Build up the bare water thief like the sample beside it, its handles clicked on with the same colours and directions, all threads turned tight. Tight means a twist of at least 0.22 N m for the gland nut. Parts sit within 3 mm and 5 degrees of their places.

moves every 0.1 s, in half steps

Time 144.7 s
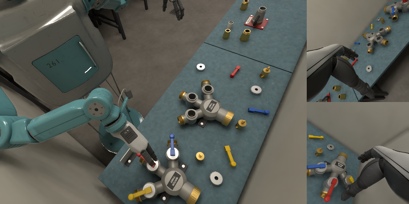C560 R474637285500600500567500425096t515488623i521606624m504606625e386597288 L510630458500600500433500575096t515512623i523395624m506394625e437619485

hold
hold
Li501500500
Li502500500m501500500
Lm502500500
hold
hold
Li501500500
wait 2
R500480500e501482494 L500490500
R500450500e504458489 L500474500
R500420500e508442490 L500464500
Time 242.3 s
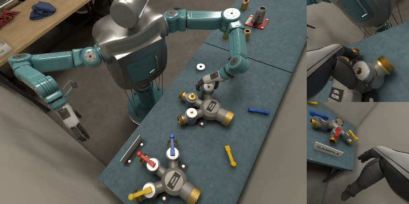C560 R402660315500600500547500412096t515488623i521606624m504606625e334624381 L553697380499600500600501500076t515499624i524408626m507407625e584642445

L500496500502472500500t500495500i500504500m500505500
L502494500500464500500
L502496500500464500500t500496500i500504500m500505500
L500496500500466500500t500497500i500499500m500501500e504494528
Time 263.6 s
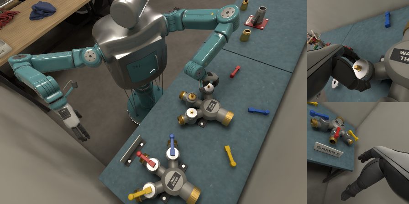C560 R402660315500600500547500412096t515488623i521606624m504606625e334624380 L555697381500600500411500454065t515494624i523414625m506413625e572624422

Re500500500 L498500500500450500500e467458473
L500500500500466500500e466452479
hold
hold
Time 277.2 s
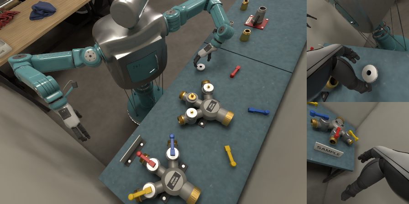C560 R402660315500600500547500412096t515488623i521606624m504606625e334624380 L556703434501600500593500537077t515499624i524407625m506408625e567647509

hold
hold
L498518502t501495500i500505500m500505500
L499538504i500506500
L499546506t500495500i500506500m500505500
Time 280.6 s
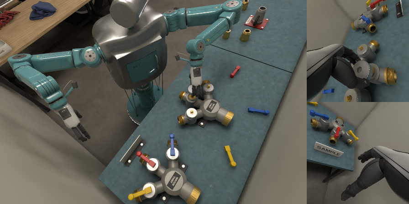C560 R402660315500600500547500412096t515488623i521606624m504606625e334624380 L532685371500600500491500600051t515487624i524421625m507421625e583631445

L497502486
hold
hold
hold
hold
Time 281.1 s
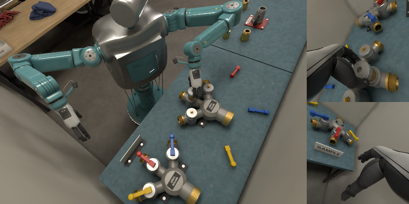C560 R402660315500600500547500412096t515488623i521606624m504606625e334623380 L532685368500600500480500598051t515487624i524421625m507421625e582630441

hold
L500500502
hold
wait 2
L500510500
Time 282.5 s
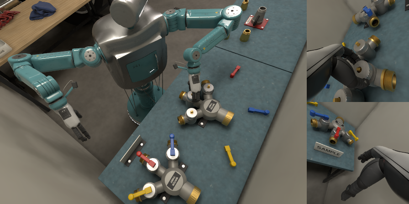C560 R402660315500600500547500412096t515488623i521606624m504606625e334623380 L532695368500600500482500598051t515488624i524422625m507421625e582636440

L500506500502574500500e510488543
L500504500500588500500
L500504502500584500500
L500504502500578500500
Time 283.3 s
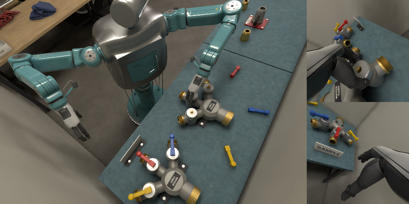C560 R402660315500600500547500412096t515488623i521606624m504606625e334624380 L531695368500600499556501583051t516487624i524421625m506421625e584634447

hold
L498496498514500491500t500490499i500505500m500504499
L497488495527500482500t501499500i499500500m500501500
L494484493532500478500t501501500i499500500m501500500
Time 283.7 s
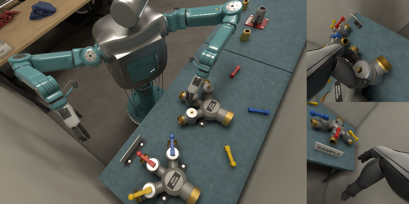C560 R402660315500600500547500412096t515488623i521606624m504606625e334624380 L531694368506599508556490582052t515488625i524421626m506421625e582631442

L497484497532498478500t501501500i500499500m500499500
L498484498532498478500t501502500i500498500m500498500
L495488507530498479500t500503500i500498500m500498500
L476492538520486487500t500507500i500493500m500493500e483468479
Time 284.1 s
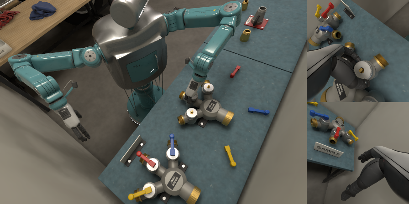C560 R402660315500600500547500412096t515488623i521606624m504606625e334624380 L531691368519594528552466578058t516490625i524417626m506417626e576624429

L461498572507470496500t500509500i500489500m501490499e498470519
L478502591502462500500m501494499
L513504585502462500500i500496499
L561504550502460502500t500501500
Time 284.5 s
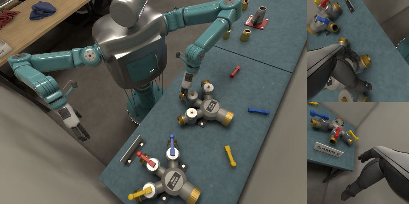C560 R402660315500600500547500412096t515488623i521606624m504606625e334623380 L526690382516592537535460585079t516498625i524406626m508402625e578620437

L593504512502460500500i500501500m497504500
L596506470500456498500m491505501
L575512432500452498500i498496500m490496501e496500484
L516516425504456499500m495496501e480484439
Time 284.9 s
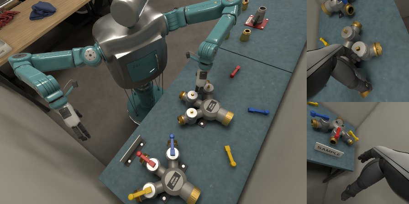C560 R403660315500600500548500412096t515488623i521606624m504606625e334624380 L542690381503592540508460591072t515499625i523415626m506408625e581622445

L471506429502460498500i500490499m499499500
L446502451500468498500i501492499m501500500
L435504474500476500500i502494499
L433502486500480500500
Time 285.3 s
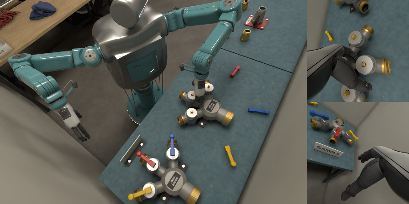C560 R402660315500600500547500412096t515488623i521606624m504606625e334624380 L533691370494591541486459590078t515499625i523404625m506407625e575619430

L435500494498480500500i501501500
L434502517498474502500i500503500m501502500
L438502541498466502500m501504500e483476488
L465500563500462500500
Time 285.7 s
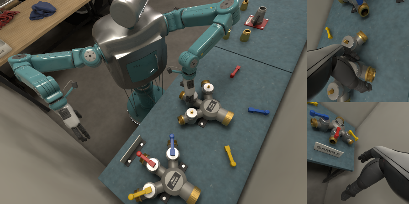C560 R402660315500600500547500412096t515488623i521606624m504606625e334623380 L519691373486592538469460586079t515499625i524407625m507403625e570615424

L503500575502460500500m499507501
L552502568502460502500
L593504549502458500500m494503500
L596506499500456500500m494492500e525512554
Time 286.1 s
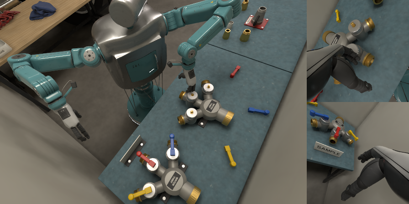C560 R402660315500600500547500412096t515488623i521606624m504606625e334623380 L522690385478592534451460577069t515499625i524411625m509418626e576615436

L567508452502458500500m498494500
L520506417502460500500i501491500m500496500
L490502410500462500500i501493500
L481500437498478500500i503495500
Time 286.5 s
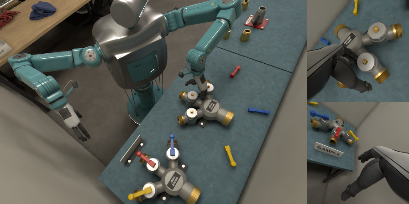C560 R403660315500600500547500412096t515488623i521606624m504606625e334624380 L532691372468591525428460556077t516499625i522405625m506408626e573615429

L490502474500492500500
Li501502500
Li500503500
hold
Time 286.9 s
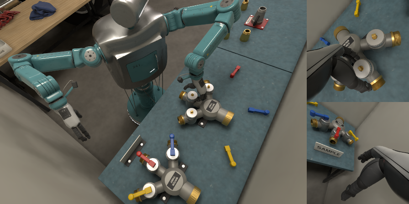C560 R402660315500600500547500412096t515488623i521606624m504606625e334624380 L531691369467591524426460554077t516499625i524405625m506408625e571615426

hold
L464500477500492500500
L430500461500482500500e450488431
L412502481500478500500m501502500e447480438
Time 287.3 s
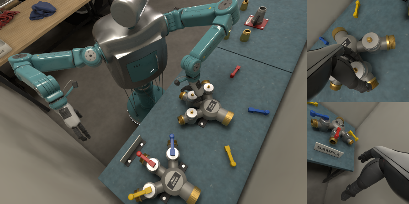C560 R403660315500600500547500412096t515488623i521606624m504606625e334624380 L525691364466592522423460549079t515499625i524407625m506402625e567614419

L419500524500478502500m501506500
L459500573500476502500m500507500
L505502602500476500500m498507500
L552506595504474499500m494505500
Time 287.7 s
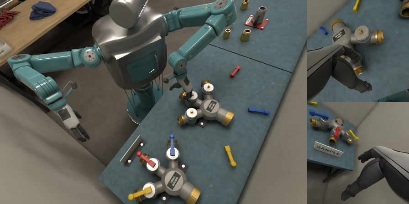C560 R401660315500600500547500412096t515488623i521606624m504606625e334623380 L513691374463591516417460539070t515499625i525409625m512418625e564611419

L587508558504470499500m494493501
L588508498502472500500m496493501e531510546
L568506456502474500500i501488499m499496500
L535502437500480500500i502490499
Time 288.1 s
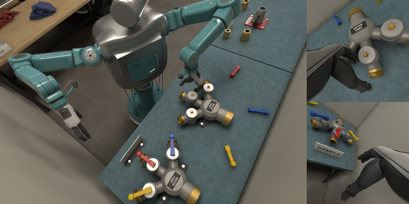C560 R403660315500600500548500412096t515488623i521606624m504606625e334623380 L529692378461592510411460522074t516499625i522410625m505409626e572612429

L507502433500486500500i503493500
L493502434500490500500i502497500
L489500441500490500500i500501500
L491500461i499504500
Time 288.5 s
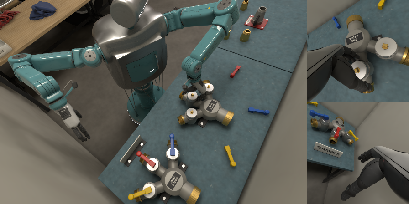C560 R402660315500600500547500412096t515488623i521606624m504606625e334623380 L529692364460591506410460514079t516499625i525403625m506406625e567614420

L496500484
Li500503500
hold
hold
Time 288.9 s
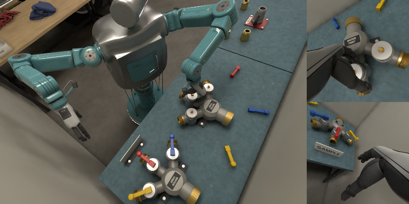C560 R402660315500600500547500412096t515488623i521606624m504606625e334623380 L529692362460591506410460513076t515499625i524408625m506407625e566614418

L514504524497498486500t500496500i500506500m500505500
L524510544495498470500i500507500e492474508
L517512537495500462500i500506500m500505500
L499512515495500462500t499496500i500506500m500505500
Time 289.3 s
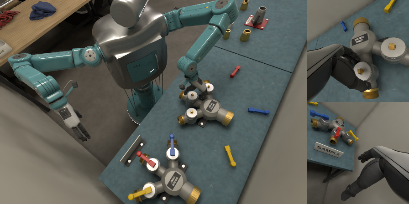C560 R403660315500600500547500412096t515488623i521606624m504606625e334624380 L532694368473596503405472513068t516496625i524413625m506412625e564610419

L492514502495500462500i500506500m500505500
L494514501496500464500t500496500i500506500m500505500
L498510502497500476500t500497500i500505500m500505500
L500504500t500496500i500505500m500505500
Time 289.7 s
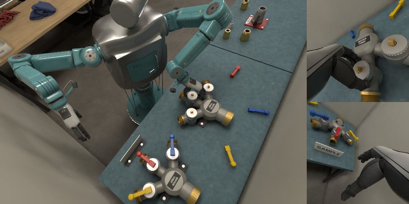C560 R402660315500600500547500412096t515488623i521606624m504606625e334624380 L532697368499600500401499514057t515492625i524421625m506418625e555609409

Lt500496500i500505500m500505500
Lt500501500i500499500m500505500
Li500499500m500505500
Lm500502500
Lt500493500i499504500m500502499
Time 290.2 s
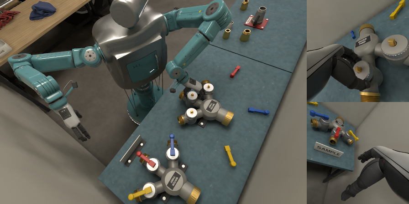C560 R402660315500600500547500412096t515488623i521606624m504606625e334624380 L532697368500600500401500514055t515492625i524422625m506424625e554609409

Lt501486499i499507499m500505498
Lt501481498i499509499m500508498
Lt501483498
Lt501482498i499510499m500510498
L500500500500524500500
L500500498500566500500
L500500498500596500500e563510560
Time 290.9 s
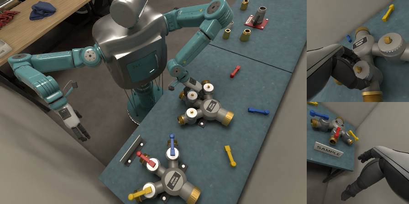C560 R402660315500600500547500412096t515488623i521606624m504606625e334624380 L532697368500600500406500534051t515490624i523424625m506425625e557608412

L500500498500608500500e584532579
L498500498500610500500e594556596
L498500498500612500500e583562604
L498500500500610500500
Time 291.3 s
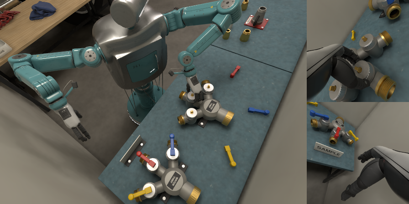C560 R403660315500600500547500412096t515488623i521606624m504606625e334624380 L532697368500600500458500591051t515490624i524423625m506424625e575617431

L498500500500606502500
L498502502500596502500
L498500502500578502500
L498500502500562502500
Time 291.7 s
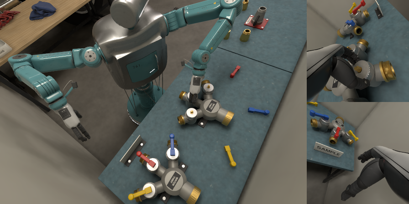C560 R402660315500600500547500412096t515488623i521606624m504606625e334624380 L532697368500600500519500598051t516489624i524423626m506424625e579619443

L498500502500556500500e498494502
L500500502500556500500e512530506
L500502502502560500500e519556502
L500500502502564502500
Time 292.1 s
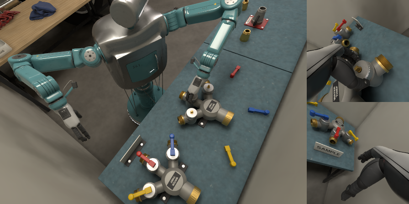C560 R402660315500600500547500412096t515488623i521606624m504606625e334624380 L531697367501600499562500578051t516489624i524423626m506424625e581623444

L498500502502566502500t499483498
L499500504502566502500
L501500504502568500500
L501500504502568500500e490522457
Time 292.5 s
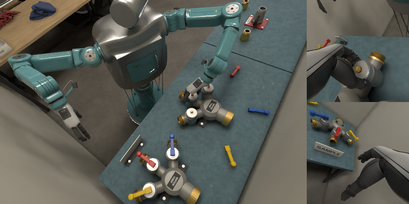C560 R402660315500600500547500412096t515488623i521606624m504606625e334624380 L531697368500600499591500541051t515488624i524423626m506423626e581633439

L500500502502568500500
L500500502502572500500
L501500504502578500500e473510436
L501500504502572500500
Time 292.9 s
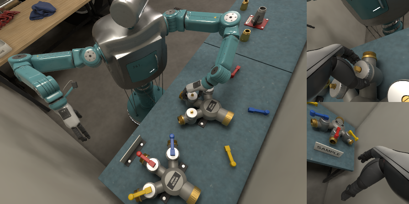C560 R402660315500600500547500412096t515488623i521606624m504606625e334624380 L531697368500600498599500490051t515489624i523422626m506424626e578636428

L501500504504546499500
L503500503504520499500
Lt496484498i500511498
hold
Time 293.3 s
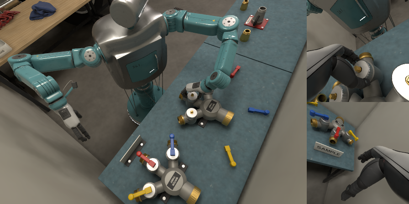C560 R402660315500600500547500412096t515488623i521606624m504606625e334623380 L531697368499600499595500470050t517489624i523422626m506424625e575637423

L500500500500500500500
hold
hold
L502500502
Lt495484498
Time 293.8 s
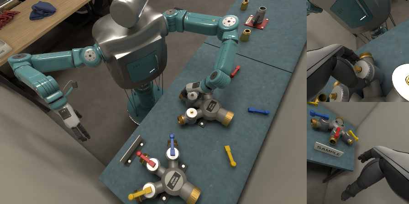C560 R402660315500600500547500412096t515488623i521606624m504606625e334623380 L531697368499600498596500471050t517489624i523422625m506424625e575637423

L500500500500500500500
hold
hold
Lt494484498i500511499
Lt496489499i500507499m500506499
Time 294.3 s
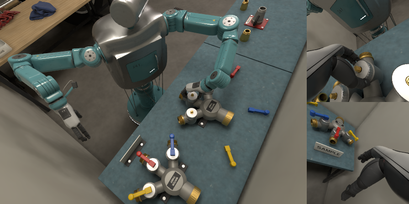C560 R402660315500600500547500412096t515488623i521606624m504606625e334623380 L531697368499600498596500471050t517489624i524423625m506424625e576637424

L502500500502500500500t499497500i500502500m500501500
Lt500501500i500499500m500499500
L500500502t500502500i500499500m500499500
Lt500502500i500499500m500499500
Lt500503500i500498500m500498500
Lt500506500i500493500m500491500
L500500500502500500500t499504500i500493500m501489499
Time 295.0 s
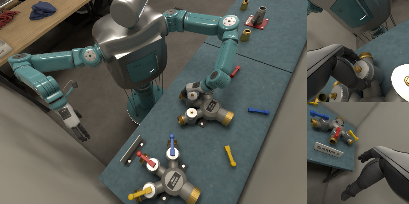C560 R402660315500600500547500412096t515488623i521606624m504606625e334623380 L531697368500600498596500471060t517493625i524418626m506419626e576637424

Lt499501500m501493500
L498494498t499499500
L498482500m500501500
L500470500
